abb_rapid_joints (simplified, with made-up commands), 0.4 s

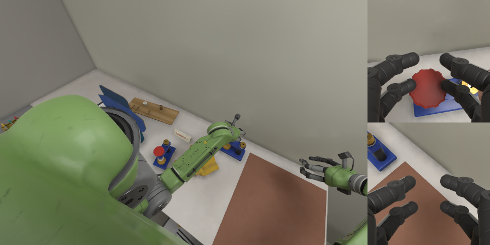R joints 19 -14 84 36 75 -106 58, 601 -199 1068, 44 55 -71, 78 -63 0, 28, tips 18 -22 147, 18 22 146, -18 22 147, -18 -22 147. L joints -11 -37 73 70 13 -68 116, 595 122 1030, 75 -6 -66, -7 -100 0, 23, tips 18 20 145, 18 -19 146, -18 -23 146, -18 23 146. Torso joints 806. Base. Head 39 51. Camera 91 47 1646, 48 39 -78, 63 -78 0
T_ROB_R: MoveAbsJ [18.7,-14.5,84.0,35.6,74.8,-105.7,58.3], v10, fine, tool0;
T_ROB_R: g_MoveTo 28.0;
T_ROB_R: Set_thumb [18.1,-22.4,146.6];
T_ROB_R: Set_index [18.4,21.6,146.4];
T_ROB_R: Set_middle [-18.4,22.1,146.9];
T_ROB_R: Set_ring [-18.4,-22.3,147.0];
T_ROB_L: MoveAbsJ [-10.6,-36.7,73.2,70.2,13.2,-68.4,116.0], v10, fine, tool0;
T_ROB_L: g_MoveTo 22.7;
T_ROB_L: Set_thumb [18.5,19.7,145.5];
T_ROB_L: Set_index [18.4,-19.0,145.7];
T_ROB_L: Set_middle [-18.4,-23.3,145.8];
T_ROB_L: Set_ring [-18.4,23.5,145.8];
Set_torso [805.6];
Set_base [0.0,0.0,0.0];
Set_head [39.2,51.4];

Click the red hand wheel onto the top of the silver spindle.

T_ROB_R: MoveAbsJ [18.5,-13.8,83.5,35.2,74.6,-105.6,58.3], v10, fine, tool0;
T_ROB_R: g_MoveTo 28.3;
T_ROB_R: Set_thumb [18.1,-22.8,146.4];
T_ROB_R: Set_index [18.4,21.7,146.3];
T_ROB_R: Set_middle [-18.4,22.0,147.0];
T_ROB_R: Set_ring [-18.4,-22.3,147.2];
T_ROB_L: MoveAbsJ [-10.4,-36.4,71.2,69.3,12.4,-65.7,115.1], v40, fine, tool0;
T_ROB_L: g_MoveTo 27.6;
T_ROB_L: Set_thumb [18.5,21.5,147.2];
T_ROB_L: Set_index [18.4,-22.8,146.6];
T_ROB_L: Set_middle [-18.4,-21.4,146.3];
T_ROB_L: Set_ring [-18.4,22.3,146.3];
